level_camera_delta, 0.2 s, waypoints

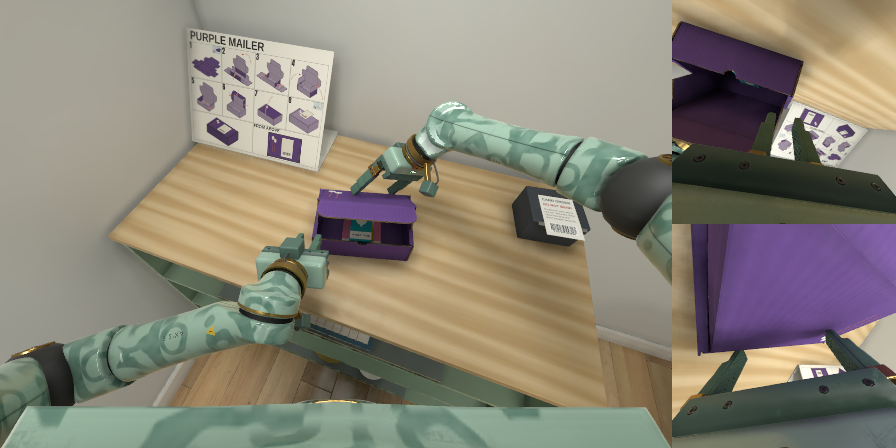R 92 503 448, -53 85 5, -79 -47 -40, 110. L -52 482 296, 18 51 84, -98 10 15, 24. Base. Head 0 55. Camera 1400, 0 82 57, 100 0 0

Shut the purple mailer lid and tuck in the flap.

R501500500500500500501 L534477487488510495500 B500500500
